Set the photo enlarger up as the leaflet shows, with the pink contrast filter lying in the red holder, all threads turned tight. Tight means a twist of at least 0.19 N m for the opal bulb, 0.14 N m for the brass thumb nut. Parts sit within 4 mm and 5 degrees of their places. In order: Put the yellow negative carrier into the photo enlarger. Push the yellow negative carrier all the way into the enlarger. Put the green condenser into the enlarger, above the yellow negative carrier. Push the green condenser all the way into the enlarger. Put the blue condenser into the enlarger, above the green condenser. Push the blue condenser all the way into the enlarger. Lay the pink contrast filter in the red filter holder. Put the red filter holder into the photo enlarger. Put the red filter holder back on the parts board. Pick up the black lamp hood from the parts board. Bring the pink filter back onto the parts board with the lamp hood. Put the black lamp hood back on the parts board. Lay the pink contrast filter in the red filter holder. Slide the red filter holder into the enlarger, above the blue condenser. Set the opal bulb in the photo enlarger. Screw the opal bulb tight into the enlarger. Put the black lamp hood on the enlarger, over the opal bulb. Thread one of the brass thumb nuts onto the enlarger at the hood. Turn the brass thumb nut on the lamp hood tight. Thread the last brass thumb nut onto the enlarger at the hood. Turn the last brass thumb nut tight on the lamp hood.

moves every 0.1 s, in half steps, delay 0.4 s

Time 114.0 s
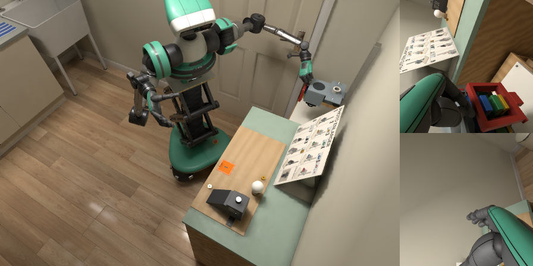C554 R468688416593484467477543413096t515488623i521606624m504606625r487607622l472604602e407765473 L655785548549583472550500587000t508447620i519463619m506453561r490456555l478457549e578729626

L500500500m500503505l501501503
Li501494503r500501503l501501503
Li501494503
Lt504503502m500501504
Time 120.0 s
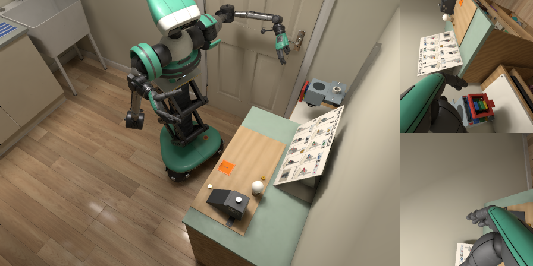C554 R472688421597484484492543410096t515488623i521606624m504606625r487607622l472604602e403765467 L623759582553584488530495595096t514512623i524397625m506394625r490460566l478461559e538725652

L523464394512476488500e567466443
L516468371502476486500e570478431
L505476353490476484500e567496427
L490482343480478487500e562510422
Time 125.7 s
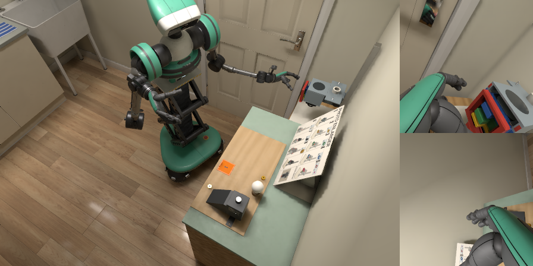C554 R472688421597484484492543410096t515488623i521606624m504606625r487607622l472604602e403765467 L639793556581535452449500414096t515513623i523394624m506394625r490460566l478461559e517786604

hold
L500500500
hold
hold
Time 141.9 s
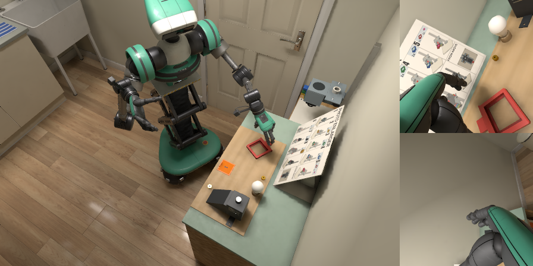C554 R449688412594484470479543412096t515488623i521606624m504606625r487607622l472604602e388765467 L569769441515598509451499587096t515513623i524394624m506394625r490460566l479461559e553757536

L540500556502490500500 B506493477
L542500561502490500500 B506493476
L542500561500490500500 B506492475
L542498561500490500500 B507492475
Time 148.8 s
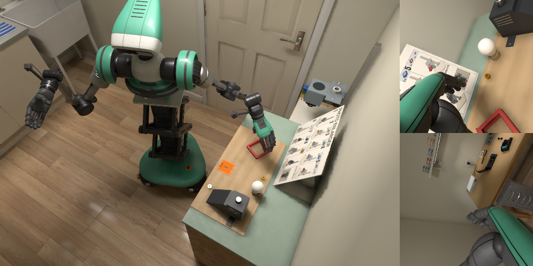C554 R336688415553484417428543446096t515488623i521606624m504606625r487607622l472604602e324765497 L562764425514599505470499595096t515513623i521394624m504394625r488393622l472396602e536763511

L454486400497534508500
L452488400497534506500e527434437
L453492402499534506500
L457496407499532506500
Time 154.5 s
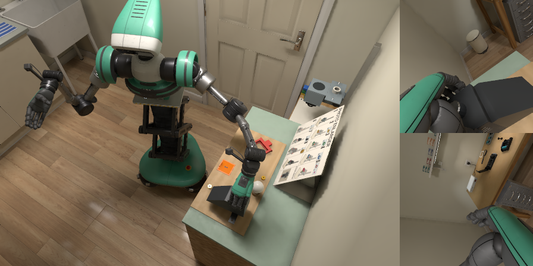C554 R336688415553484417428543446096t515488623i521606624m504606625r487607622l472604602e324765497 L529764359501600499549500587071t516495625i521409626m504409625r487410621l473411609e533740457

L491498505
L480498509502500502500
L464496515
L449496519501498504500
L432498527501498504500t499457491
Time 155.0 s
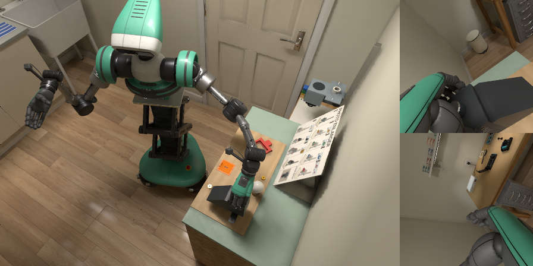C554 R336688415553484417428543446096t515488623i521606624m504606625r487607622l472604602e324765497 L529764359501600500549500587071t516495625i521409626m504409625r488410621l473411609e534741458

L419500531501496504500
L408500533503494505500
L404500535503492507500
L402502532501490504500
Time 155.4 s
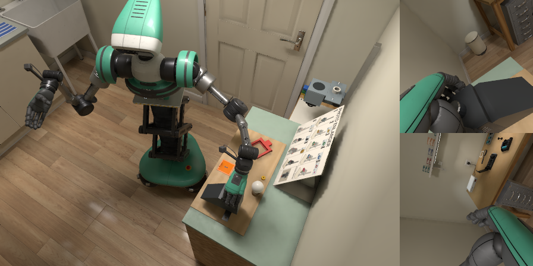C554 R336688415553484417428543446096t515488623i521606624m504606625r487607622l472604602e324765497 L519764363500600500548500588071t516495625i521409626m504409625r488410621l473411609e535744461

L403504531501488504500
L403504529502486502500
L401506528502484502500
L401506528500484502500
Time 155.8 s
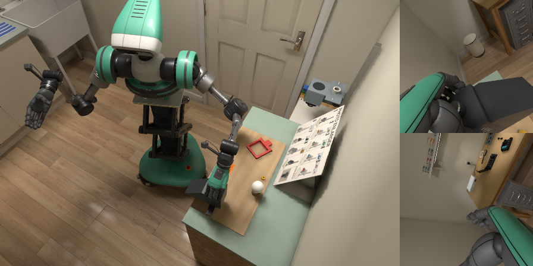C554 R336688415553484417428543446096t515488623i521606624m504606625r487607622l472604602e324765497 L500765369497600501543500590071t516495625i521409626m504409625r488410621l473411609e535748465

L401506528500484502500
L407506529502482502500
L411508528502482502500
L425514528502480500500
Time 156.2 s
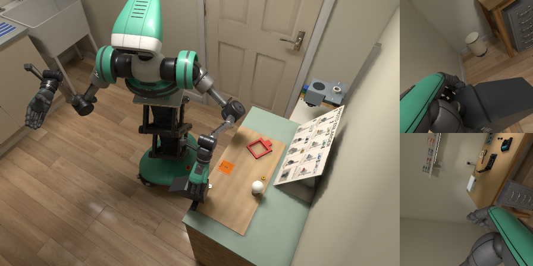C554 R336688415553484417428543446096t515488623i521606624m504606625r487607622l472604602e324765497 L480766375497600501533500594071t516495625i521409626m504409625r488410621l473410609e531752463

L441524528502478500500
L462530529502474502500t498457491
L478538529504472503500
L492544529504470501500
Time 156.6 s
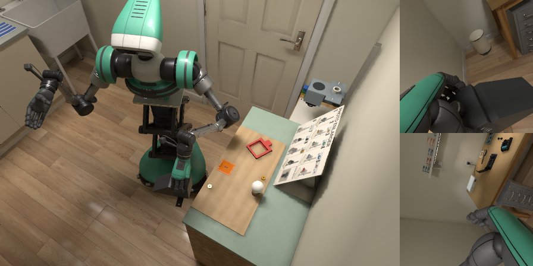C554 R336688415553484417428543446096t515488623i521606624m504606625r487607622l472604602e324765497 L462769381496600501520500598071t516495625i521409626m504409625r488409621l473411609e523757459

L502548529504468501500
L504550531504468503500
L504548529504466503500
L504548529504466501500
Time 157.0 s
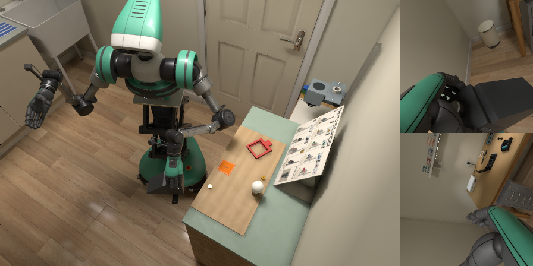C554 R336688415553484417428543446096t515488623i521606624m504606625r487607622l472604602e324765497 L457776387496600502500498600071t515495625i521409626m504409625r488409621l473410608e519762461

L504548529506468501500e492518517
L504550529506468501500e491518519
L504550529504468501500e489520521
L506554529504468503500e490522525
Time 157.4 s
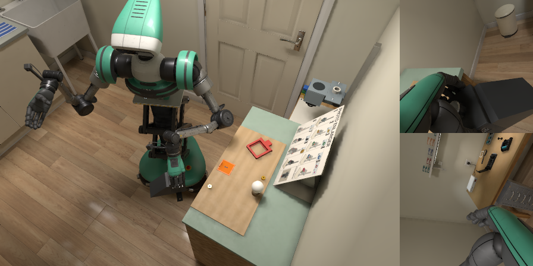C554 R336688415553484417428543446096t515488623i521606624m504606625r487607622l472604602e324765497 L457787393494600503476496597071t515495624i521409626m504409625r488409621l473410608e518767465

L510560530504470503500e494520527
L512568530504474503500
L514574528504476503500
L518582529502480502500
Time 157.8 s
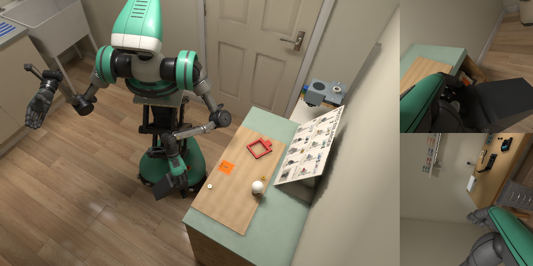C554 R336688415553484417428543446096t515488623i521606624m504606625r487607622l472604602e324765497 L458798399493600505455493589071t515495624i521409626m504409625r488409621l473410608e516771470

L520588527502482502500t501457491i499523498
L522592527502482502500
L522594527504482503500e501510535
L522594527501482504500e502510531
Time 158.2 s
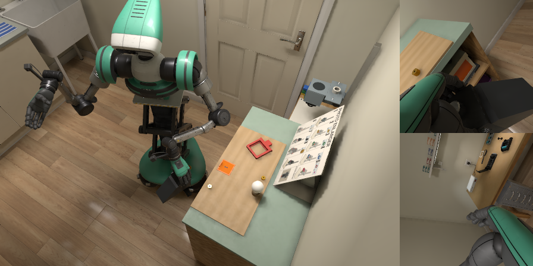C554 R336688415553484417428543446096t515488623i521606624m504606625r487607622l472604602e324765497 L461811404491599506441490580071t515495624i521409626m504409625r488409621l473410608e516774475

L522592527501482504500e498510530
L522592527501482504500e492512529
L522590527502482502500e488510525
L522590527502482502500e487512520
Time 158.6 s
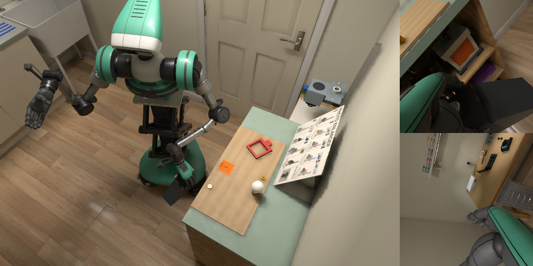C554 R336688415553484417428543446096t515488623i521606624m504606625r487607622l472604602e324765497 L466833410488599506431487571071t515495624i520409625m504409625r488409621l473410608e516777484

L520586527502484502500e485512518
L517572521502486502500e486510514
L514558518500490502500e486508510
L510540512500492502500
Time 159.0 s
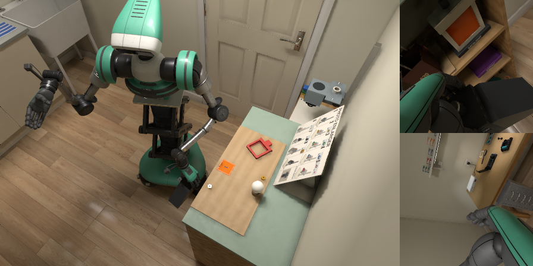C554 R336688415553484417428543446096t515488623i521606624m504606625r487607622l472604602e324765497 L470852416486599507422485561071t515495624i520409625m504409625r488409621l473410608e514780490

L507526509500494502500
L504510503
hold
hold
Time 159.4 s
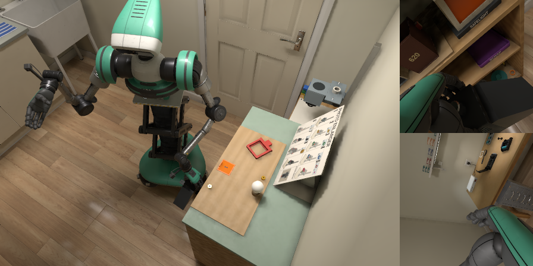C554 R336688415553484417428543446096t515488623i521606624m504606625r487607622l472604602e324765497 L473866420484598506418483555071t515495624i520409625m504409625r488409621l473410608e511781492

hold
hold
hold
L500496500
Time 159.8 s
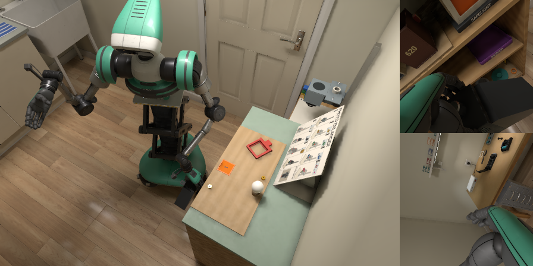C554 R336688415553484417428543446096t515488623i521606624m504606625r487607622l472604602e324765497 L474867420483598506417483553071t515495625i520409625m504409625r488409621l473410608e510782492

hold
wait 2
B496501500
B486503500
Ll499503501 B471506500
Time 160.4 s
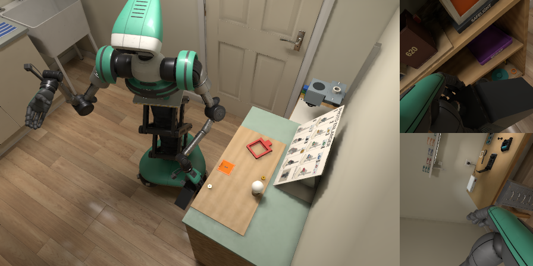C554 R336688415553484417428543446096t515488623i521606624m504606625r487607622l472604602e324765497 L474867420483598506417483553071t515495625i520409625m504409625r488409621l473410608e510782492

B457509500
B446512500
B440513499
B440513499
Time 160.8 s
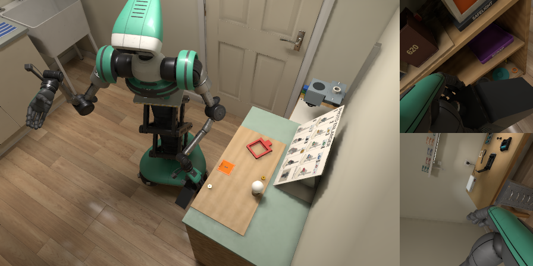C554 R336689416553484417428543446096t515488623i521606624m504606625r487607622l472604602e325765499 L475868422484598507417483553071t515495625i520409625m504409625r488409621l473410608e511782494

B445512500
B454510500
B467507500
B482504500
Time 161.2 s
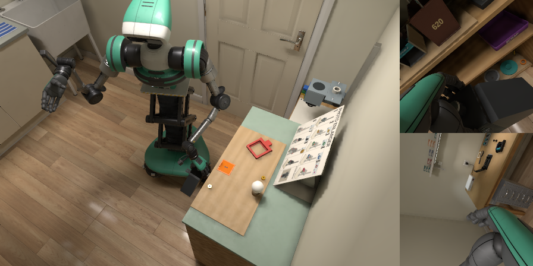C554 R345688440553484417428543446096t515488623i521606624m504606625r487607622l472604602e332765518 L483867444483598506417483554071t515495625i520409625m504409625r488409621l472410609e519782513

hold
hold
hold
hold
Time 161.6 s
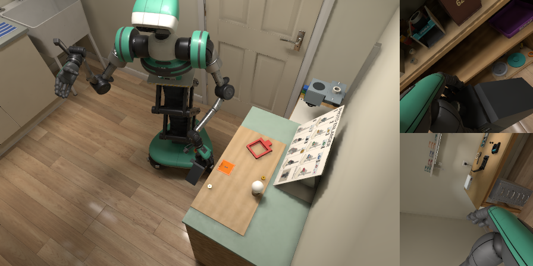C554 R352687457553484417427542446096t515488623i521606624m504606625r487607622l472604602e339765537 L490867461483598506417483554071t515495624i520409625m504409625r488409621l472410609e526782532

hold
hold
hold
hold
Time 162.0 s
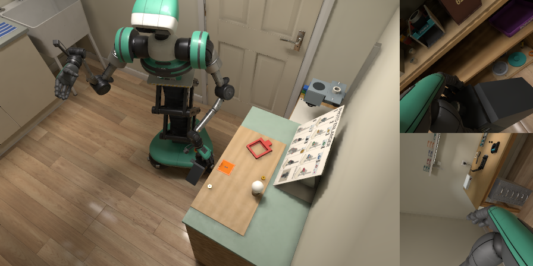C554 R351689455553484417428543446096t515488623i521606624m504606625r487607622l472604602e340765538 L489867460484598506417483554071t515495625i520409625m504409625r488409621l472410609e527782533

hold
hold
hold
R500506500e503508496 L500504502e495508505
